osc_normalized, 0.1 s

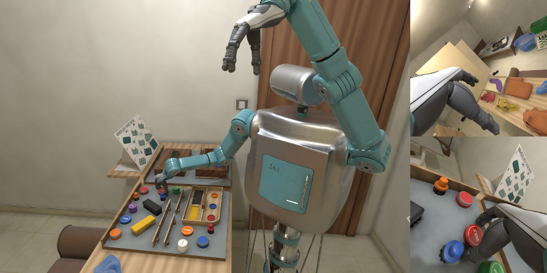R 220 -635 32, 0 -1 -100, -17 -99 1, 72, tips 15 3 125, 24 89 125, 6 91 125. L 447 8 773, 19 0 -98, -98 0 -19, 96, tips 15 12 123, 21 -106 124, 4 -106 125. Base. Camera 923 320 847, -69 -62 -39, -66 75 -1

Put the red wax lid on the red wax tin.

[-0.002, -0.001, 0.008, 0.000, 0.000, 0.000, -0.33, 0.000, 0.000, 0.000, 0.000, -0.007, 0.000, 0.000, 0.000, 0.000, 0.000, 0.000, 0.000, 0.000, 0.000, 0.000, -1.00, 0.000, 0.000, 0.000, 0.000, 0.000, 0.000, 0.000, 0.000, 0.000, 0.000, 0.000, 0.000]
